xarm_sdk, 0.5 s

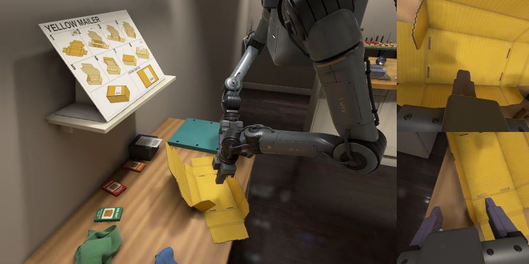R 186 -119 933, -4 57 -82, 97 22 11, 76. L 220 74 912, 19 -13 -97, 28 -94 19, 0. Base. Camera 195 824 1569, 12 -85 -51, -99 -14 0
right.set_servo_cartesian([185.9, -119.5, 932.6, 172.4, -34.1, 107.0])
right.set_gripper_position(684)
left.set_servo_cartesian([220.1, 73.9, 911.7, 169.2, -8.3, 18.4])
left.set_gripper_position(0)
base.move(0.0, 0.0, 0.0)

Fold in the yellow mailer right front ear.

right.set_servo_cartesian([176.8, -149.9, 901.1, 172.8, -33.7, 112.7])
right.set_gripper_position(5)
left.set_servo_cartesian([219.3, 72.8, 906.7, 168.8, -7.8, 20.0])
base.move(0.1, 0.1, 0.0)
